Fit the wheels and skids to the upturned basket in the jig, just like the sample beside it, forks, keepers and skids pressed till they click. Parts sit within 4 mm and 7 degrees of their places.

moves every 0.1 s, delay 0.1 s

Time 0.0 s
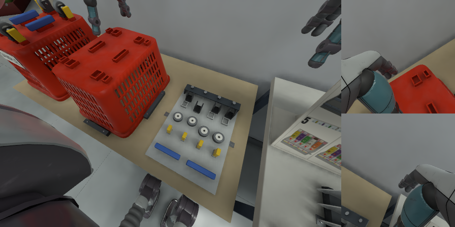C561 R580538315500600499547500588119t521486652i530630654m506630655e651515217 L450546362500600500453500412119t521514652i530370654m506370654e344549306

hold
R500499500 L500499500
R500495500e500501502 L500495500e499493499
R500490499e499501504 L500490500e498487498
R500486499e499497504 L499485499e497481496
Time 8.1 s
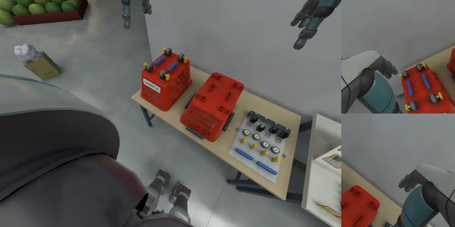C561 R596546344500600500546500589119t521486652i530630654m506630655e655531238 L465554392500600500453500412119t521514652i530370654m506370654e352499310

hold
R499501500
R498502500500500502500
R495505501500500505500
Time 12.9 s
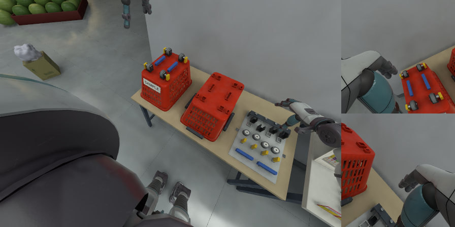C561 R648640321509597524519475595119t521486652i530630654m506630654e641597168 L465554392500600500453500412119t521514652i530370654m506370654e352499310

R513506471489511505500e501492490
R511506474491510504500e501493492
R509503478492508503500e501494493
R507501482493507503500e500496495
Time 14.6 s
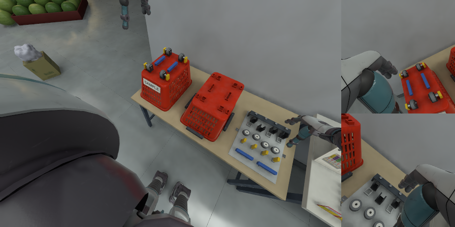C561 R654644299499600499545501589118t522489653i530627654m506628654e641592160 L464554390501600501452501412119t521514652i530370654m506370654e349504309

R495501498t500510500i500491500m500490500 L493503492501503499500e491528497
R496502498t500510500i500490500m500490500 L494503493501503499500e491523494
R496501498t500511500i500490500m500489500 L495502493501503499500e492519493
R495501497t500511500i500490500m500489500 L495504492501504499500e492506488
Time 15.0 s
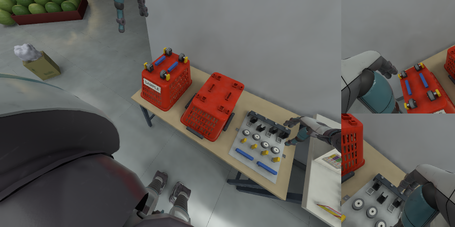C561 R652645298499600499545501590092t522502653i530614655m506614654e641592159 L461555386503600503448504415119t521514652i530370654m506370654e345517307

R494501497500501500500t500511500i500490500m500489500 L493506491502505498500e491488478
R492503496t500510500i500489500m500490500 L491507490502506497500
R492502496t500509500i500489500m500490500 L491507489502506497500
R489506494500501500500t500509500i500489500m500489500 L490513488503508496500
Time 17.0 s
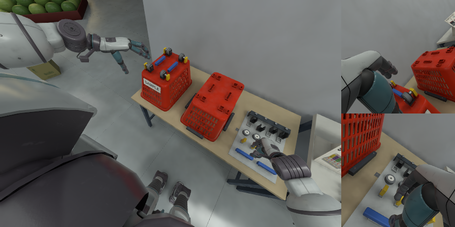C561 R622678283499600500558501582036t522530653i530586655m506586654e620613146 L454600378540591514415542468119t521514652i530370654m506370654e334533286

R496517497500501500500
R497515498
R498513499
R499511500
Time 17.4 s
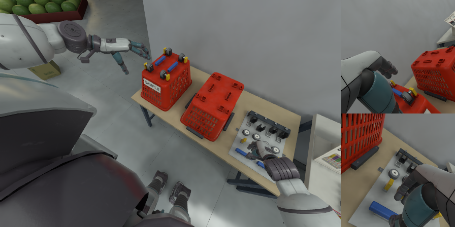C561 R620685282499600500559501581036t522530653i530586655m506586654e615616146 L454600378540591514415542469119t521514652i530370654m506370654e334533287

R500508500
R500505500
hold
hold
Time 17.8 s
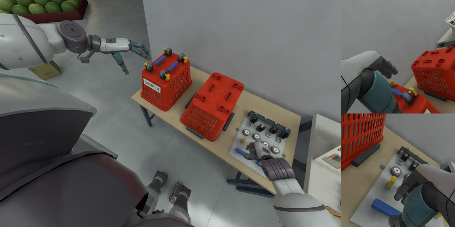C561 R620689282499600500559501581036t522530653i530586655m506586654e614618146 L454600378540591514415542469119t521514652i530370654m506370654e334533287

hold
R500503500
R500506501
R499509501e498504501
R499511501501500499500e496504501
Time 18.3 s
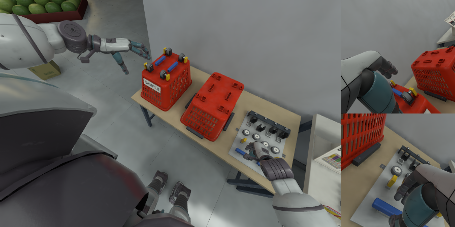C561 R620690282499600500559501581036t522530653i530586655m506586654e613619146 L454600378540591514415542469119t521514652i530370654m506370654e334533287

R499513501e495505500
R500511501
R499511499
R500506500
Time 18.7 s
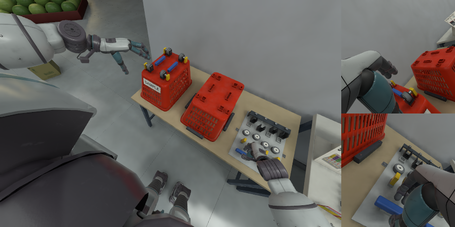C561 R619695282500600500559500581036t522530653i530586655m506586654e611620146 L454600378540591514415542468119t521514652i530370654m506370654e334533286

hold
R500501500
hold
hold
R500500501500501501500t500503500i500496500m500497500
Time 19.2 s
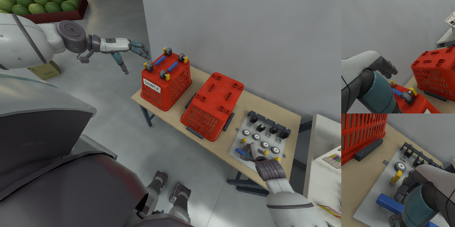C561 R619696282500600500559500581036t522530653i530586655m506586654e611621146 L454600378540591514415542469119t521514652i530370654m506370654e334533286

R500501501t500505500i500494500m500495500
Ri500494500m500495500
Rt500504500i500494500m500495500
Rt499504500i500494500m500495500
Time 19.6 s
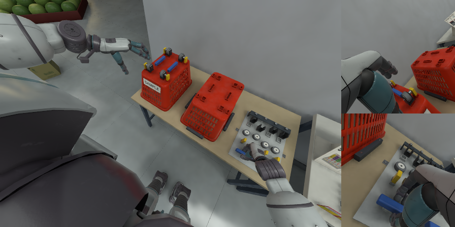C561 R619697282499600500560500580027t522534653i530581655m506582655e610621146 L454600378540591514415542469119t521514652i530370654m506370654e334533286

Rt499504500i500494500m500495500
Rt500504500i500494500m500495500
Rt500499500i500499500m500495500
Rt501506498i500495498m500498499
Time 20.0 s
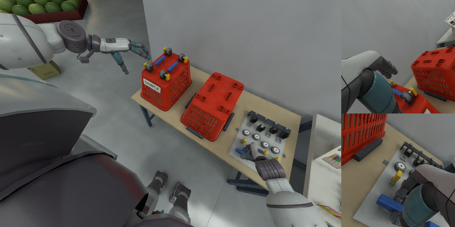C561 R619697282499600501560500580018t521537654i530575655m506576655e610621146 L454600378540591514415542469119t521514652i530370654m506370654e334533286

Rt502520494i500487495m500496497
R500499500t503532489i500480492m500492496
R500494500t504534487i499478491m500490496
R500487500
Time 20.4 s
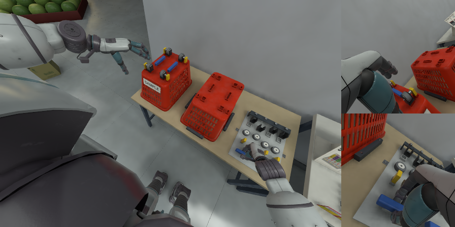C561 R619697282499600500560500580014t521539653i530573655m506575654e610621146 L454600378540591514415542469119t521514652i530370654m506370654e334533286

R500479501501499500500m501489495
R499472502501498500500i500477491
R497464504500496500500
R496458507500493500500e525478505
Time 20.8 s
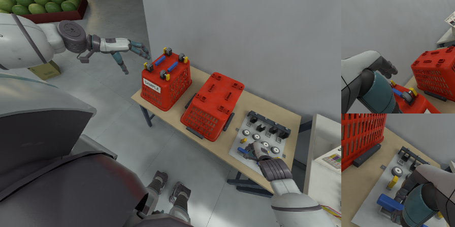C561 R619688282499600502559499581014t521540653i528573655m506574654e613618145 L454600378540591514415542469119t521514652i530370654m506370654e334533286

R493453513500488500500e533472509
R490452517500484500500
R488453522500482501500
R486455525500481501500
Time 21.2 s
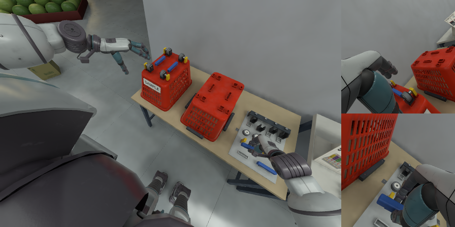C561 R616670287500600502545499589014t521540653i528573655m506574654e625608149 L454600378540591514415542469119t521514652i530370654m506370654e334533286

R484456528500480501500
R483459530500480501500
R482461533501481501500
R481463534501481501500
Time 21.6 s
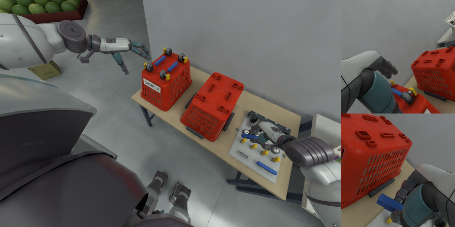C561 R610652298499600501519499598014t521540653i528573655m506574654e636602161 L454600378540591514415542469119t521514652i530370654m506370654e334533286

R480465536500481501500
R480467537500481501500
R478469539501481501500
R478471540501481501500
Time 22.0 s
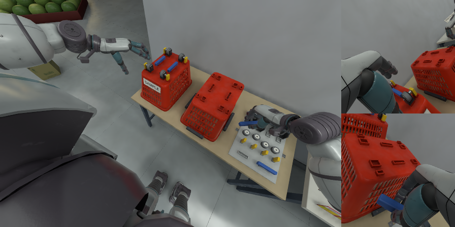C561 R601637313499600501492499600014t521540653i528573655m506574654e640604179 L454600378540591514415542469119t521514652i530370654m506370654e334533286

R477473541500481501500
R477475541500481501500
R476477542501481501500
R476479543501481500500
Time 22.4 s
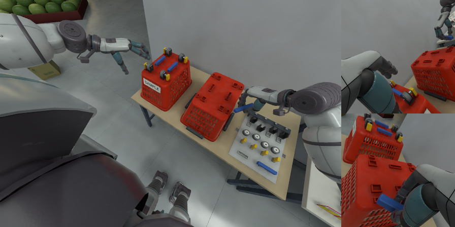C561 R592626329498600501465498593014t521540653i528573655m506574654e641607204 L454600378540591514415542469119t521514652i530370654m506370654e334533286

R475482544501482500500t503532487
R475485544501482500500
R474489545500481500500 L500500500
R474492545500482501500
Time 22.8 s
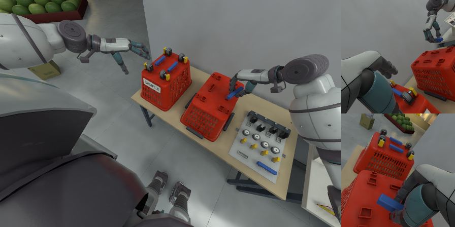C561 R582618348498600502441497580014t521540653i528573655m506575654e636606230 L454600378540591514415542468119t521514652i530370654m506370654e334533286

R475498544501483501500
R476505542501486500500
R479512536501490500500
R483519528501493500500
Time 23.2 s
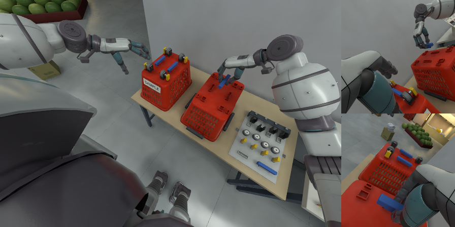C561 R571617366496600501423497563014t521540653i528573655m506575654e628604253 L454600378540591514415542468119t521514652i530370654m506370654e334533286

R490523518
R494523510501499499500
R498519504
R499514502
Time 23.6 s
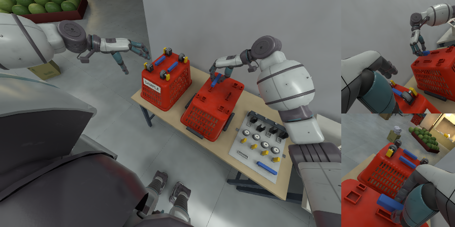C561 R566626375497600501418497558014t521540653i528573655m506575654e621606260 L454600378540591514415542468119t521514652i530370654m506370654e334533286

R500509500
hold
R500500500
hold
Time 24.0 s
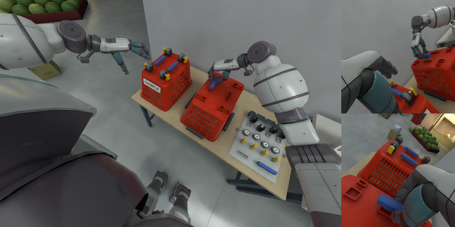C561 R566630376497600502419497558014t521540653i528573655m506575654e620607260 L454600378540591514415542469119t521514652i530370654m506370654e334533286

R500501500
R499504500499501501500
R498509500
R498511500499501501500
R499511499499501501500
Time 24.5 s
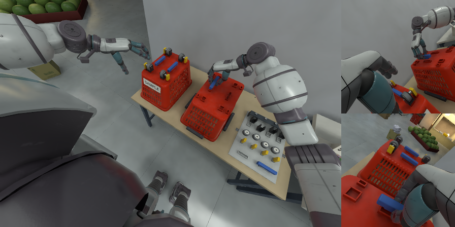C561 R565631376496600501419497559014t521540653i528573655m506575654e620608260 L454600378540591514415542469119t521514652i530370654m506370654e334533286

R500509499
R500507500
R500506500
R500507500
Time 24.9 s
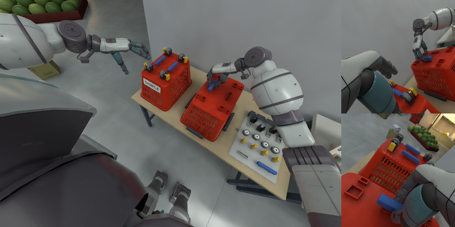C561 R565635375495600500420496559014t521540653i528573655m506575654e619610259 L454600378540591514415542469119t521514652i530370654m506370654e334533286

R500509500 L500500500
R500509500
R500510500
R500513500
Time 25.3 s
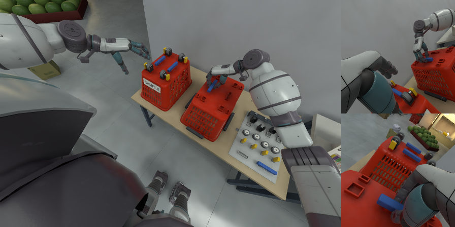C561 R565638376495600500420496559013t521540653i528573655m506574654e618611258 L454600378540591514415542469119t521514652i530370654m506370654e334533286

R500513500t503531488i501476490m500490496
Rt504532488i501477491
R500508500
R500503499
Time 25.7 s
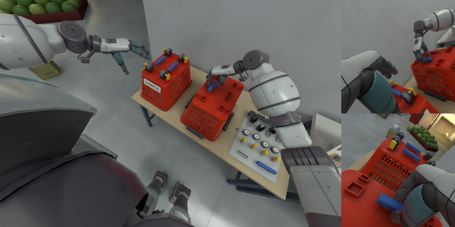C561 R565639377495600501420496560013t522540653i531573655m506574654e618611259 L454600378540591514415542469119t521514652i530370654m506370654e334533287

R499500499500500500500
R499498499
R499497499
hold
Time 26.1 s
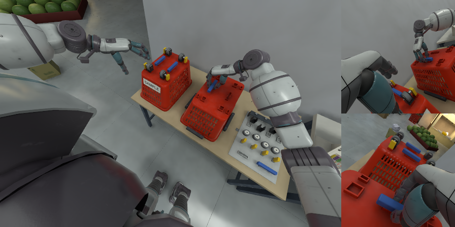C561 R565638375495600500420496560014t522540653i532573655m506574654e618611257 L454600378540591514415542468119t521514652i530370654m506370654e334533286

hold
hold
R500501500t502525491i498483493m501492496
R500503500t501509498i499494498m500497499
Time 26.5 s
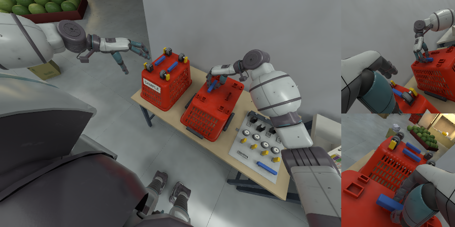C561 R565638375495600500420496560014t522539653i532573655m506575654e618611257 L454600378540591514415542469119t521514652i530370654m506370654e334533286

R500503500t500499500i500501500m500501500
hold
R500502500i501501500m500501500
R500500500t500500499m500501500
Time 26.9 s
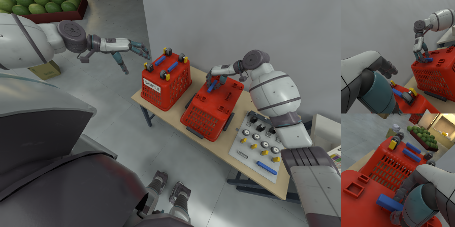C561 R565638376495600501420496560018t522537653i531575655m506576654e618611258 L454600378540591514415542469119t521514652i530370654m506370654e334533286

Rt500498500i500503500m500503500
Rt500494500i499508499m500506500
Rt500491500i499511499m500509500
Rt500494500i499508500
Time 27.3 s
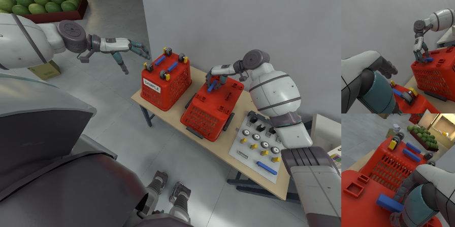C561 R565638376495600500420496560027t522533653i531581655m506581654e618611258 L454600378540591514415542469119t521514652i530370654m506370654e334533286

Rt500499500i499503500m500503500
R500500500t500501500i499501500m500501500
R500494500
R501487499
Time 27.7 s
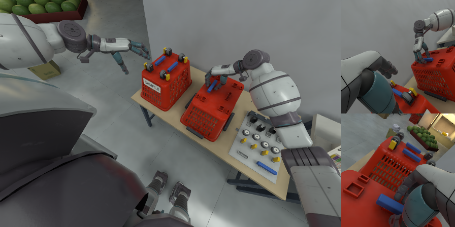C561 R565638376495600500420496560035t522530653i530586655m506586654e618611258 L454600378540591514415542469119t521514652i530370654m506370654e334533286

R503479497
R506476491500501500500
R514478480500504500500
R523486468499507500500
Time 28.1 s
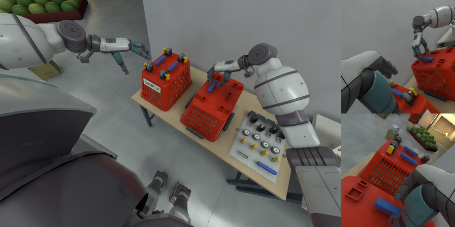C561 R567629373496600501421496561036t522530653i530587655m506586654e621609258 L454600378540591514415542469119t521514652i530370654m506370654e334533286

R529495459499511500500
R532501455499515500500
R533506455499517500500
R532509455499518500500
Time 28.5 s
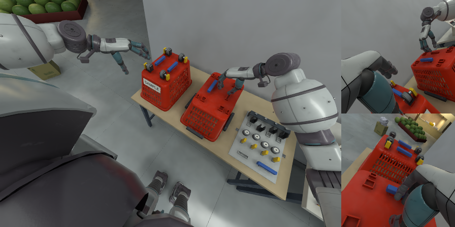C561 R579627356496600501433497574036t522530653i530587655m506586654e630609240 L454600378540591514415542469119t521514652i530370654m506370654e334533286

R531513456499518500500
R531514456499518500500
R531516456499518499500
R531517456499518499500
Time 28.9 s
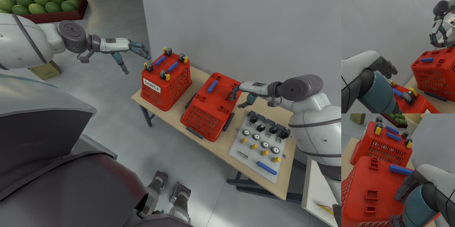C561 R592632337496600501455497589036t522530653i530587655m506586654e637610214 L454600378540591514415542469119t521514652i530370654m506370654e334533286

R531518457499518500500
R531519457499518500500
R531521458499518499500
R530522458499519499500
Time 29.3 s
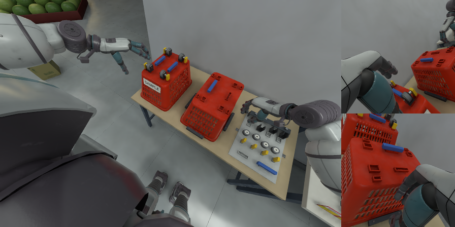C561 R605640319497600501480499598036t522530653i530587655m506586654e641605188 L454600378540591514415542469119t521514652i530370654m506370654e334533286

R530522458499519499500
R530523459500518499500
R529525459500518499500
R529527459499518499500
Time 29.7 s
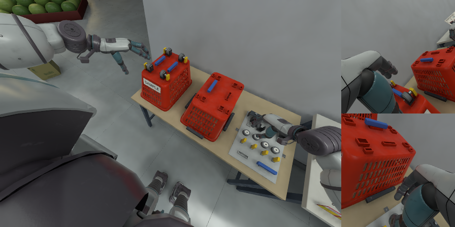C561 R618650302498600501507499600036t522530653i530587655m506586654e641596165 L454600378540591514415542469119t521514652i530370654m506370654e334533286

R529527460499518499500
R529528461499518499500e489488466
R528530462499519499500e485496468
R527532462499519499500
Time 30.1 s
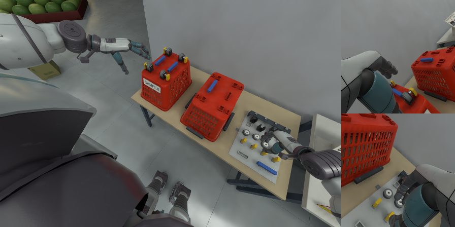C561 R630661285498600501533500594036t522530653i530587655m506586654e638588148 L454600378540591514415542469119t521514652i530370654m506370654e334533286

R526533464499517499500
R525534466499515499500
R522532471499511499500
R518530475499508499500
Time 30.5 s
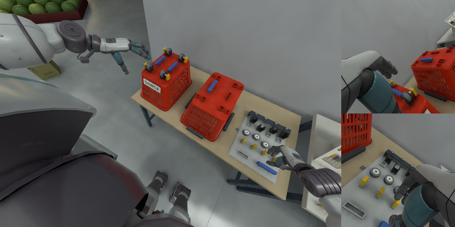C561 R641675270498600501555500584036t522530653i530587655m506586654e631589137 L454600378540591514415542469119t521514652i530370654m506370654e334533286

R514527481
R511524485500502500500
R508518489
R506514492
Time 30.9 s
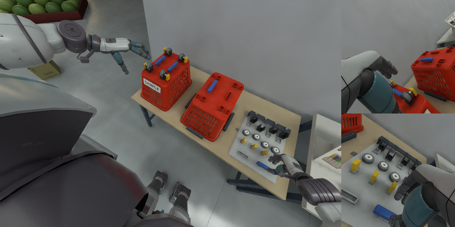C561 R646685263498600501559501581036t522530653i530587655m506586654e625592132 L454600378540591514415542469119t521514652i530370654m506370654e334533286

R503507496
hold
R500500500
hold
R500501500
R500503500
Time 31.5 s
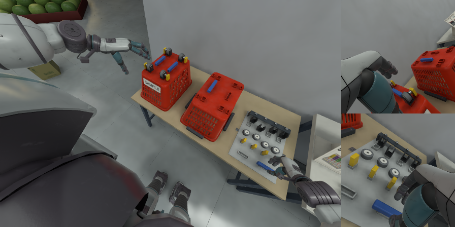C561 R647688261499600501559500581036t522530653i530587655m506586654e624593131 L454600378540591514415542469119t521514652i530370654m506370654e334533286

R500506501
R499509501500500499500
R499512501
R500513500
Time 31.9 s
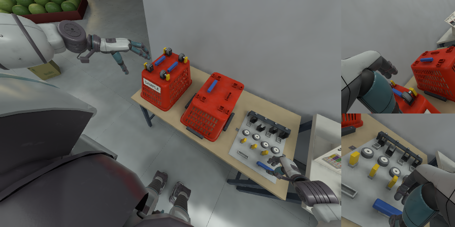C561 R647690261499600500559500581036t522530653i530587655m506586654e623595132 L454600378540591514415542469119t521514652i530370654m506370654e334533286

R500513500
R500511500
R500508500
hold
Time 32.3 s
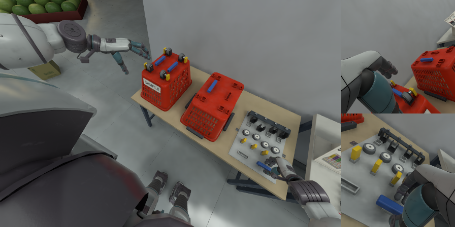C561 R647696261499600500559500581036t522530653i530587655m506586654e621599133 L454600378540591514415542469119t521514652i530370654m506370654e334533286

hold
hold
R500501499500501500500t500502500i500497500m500497500
R500502499t500504500i500495500m500495500
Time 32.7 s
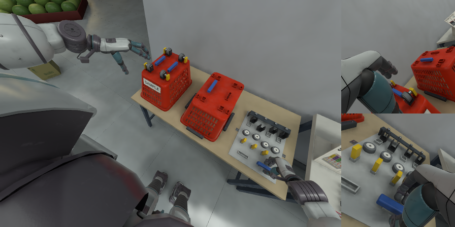C561 R647696261500600501559500581036t522530653i530586655m506586654e620600133 L454600378540591514415542469119t521514652i530370654m506370654e334533286

Ri500495500m500495500
Rt499503500i500495500m500495500
Rt499503500i500495500m500495500
Ri500495500m500495500
